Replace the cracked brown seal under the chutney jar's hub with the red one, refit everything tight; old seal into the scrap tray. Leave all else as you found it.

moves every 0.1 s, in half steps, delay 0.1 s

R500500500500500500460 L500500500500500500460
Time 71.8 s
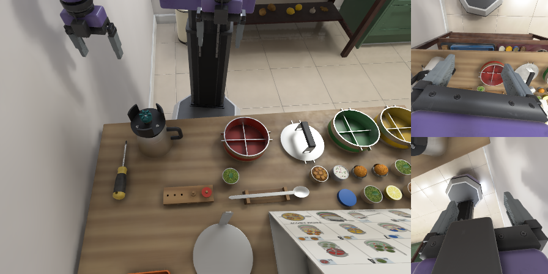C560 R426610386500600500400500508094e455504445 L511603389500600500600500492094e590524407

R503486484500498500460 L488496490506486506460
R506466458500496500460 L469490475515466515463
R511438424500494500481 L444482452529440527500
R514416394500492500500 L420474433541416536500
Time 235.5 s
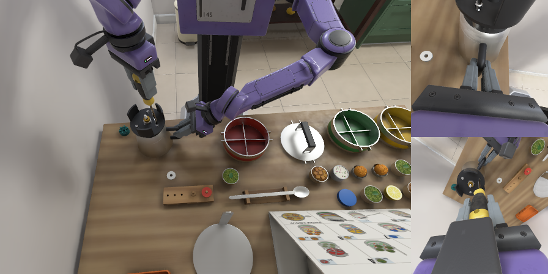C560 R466598340500600500569500427033e443535421 L478654346424564496494500600014e593604386

R498498500500664500500
R498500500502664500500
R498500500500662500500
R500500500500662500500
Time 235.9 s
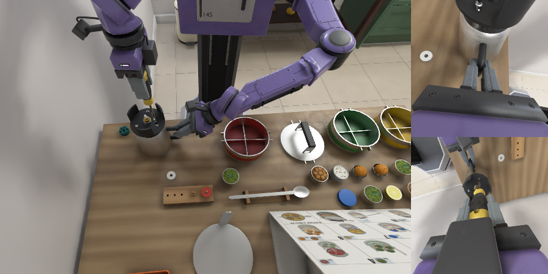C560 R466598341500600500486500401033e453532423 L478654346424564496494500600014e593604386

R500500502500662500500
R500502502502646500500e564502502
R500508502502616500500
R500512500500552500500
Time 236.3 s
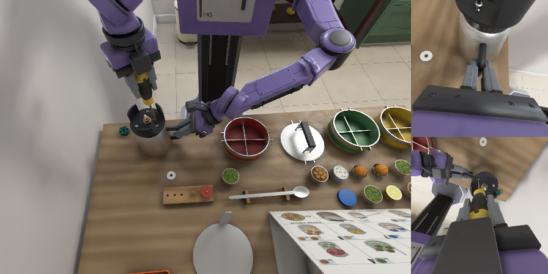C560 R465598341500600500414500448033e464531424 L478654346424564496494500600014e593604386

R500510500500468500500
R498506500500398500500
R498506500500356500500
R498506500500340500500
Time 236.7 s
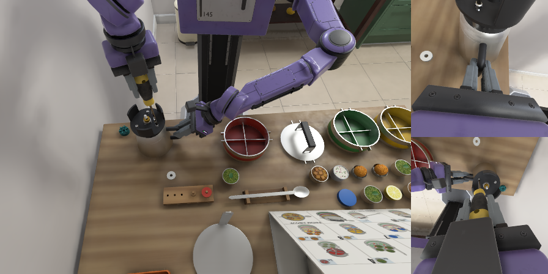C560 R466599341500600500412500453033e465531424 L478654346423564496494500600014e593604386

R498506500500336502500
R500506498500334502500
R500506498500334502500
R500506498500334500500
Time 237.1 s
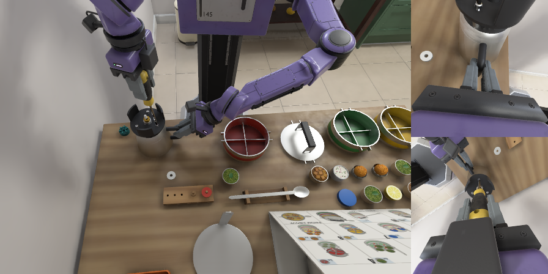C560 R466599341500600500479500402033e454531423 L478654346423564496494500600014e593604386

R498506498500334500500
R500506498500334500500
R500506500500334500500
R500506500500334500500
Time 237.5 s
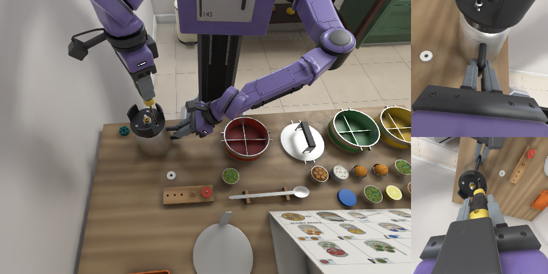C560 R466599340500600500564500423033e443534421 L478654346423564496494500600014e593604386

R500506500500334500500
R500506500500360500500
R498506500502408498500
hold
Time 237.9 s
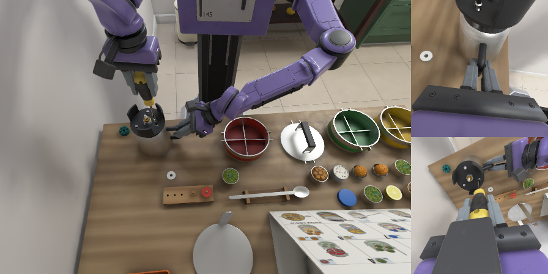C560 R466599340499600499600501500033e434539418 L478654346423564496494500600014e593604386

hold
hold
R500506500
L500500500500500500526
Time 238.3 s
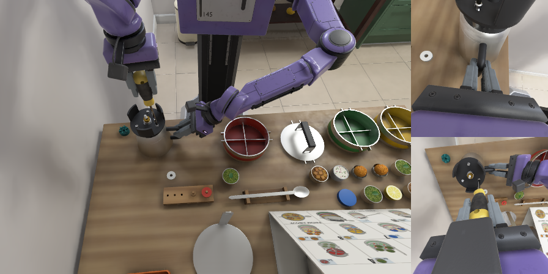C560 R466599340500600500598500519033e432541417 L478654346424564496494500600014e593604386

R500502500
R500496500
R500490500
R500482500500504500500
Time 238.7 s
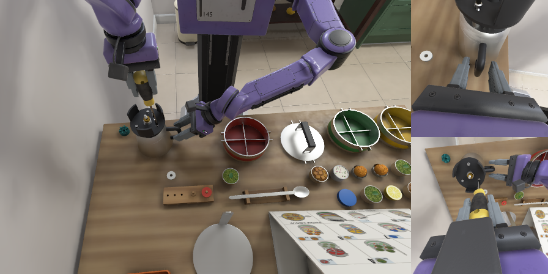C560 R466599340500600500598500519033e432541417 L478654346424564496494500600040e593604386

R500474500500528500500
R500470500498558500500
R500468500500594500500
R500466500500620500500 L504496500
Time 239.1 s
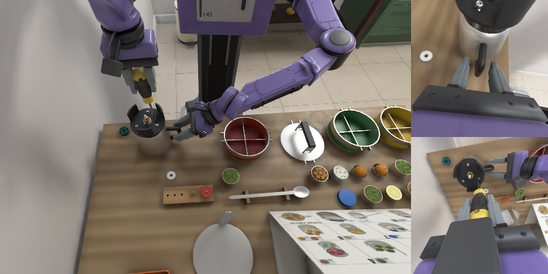C560 R466596340500600500600500507033e434539418 L478654346424564496494500600040e593604386

R500462500500636500500 L524480501
R500460500500640502500 L546460502
R502462502500632502500 L566438504
R504468504500620500500 L572422505500500502500
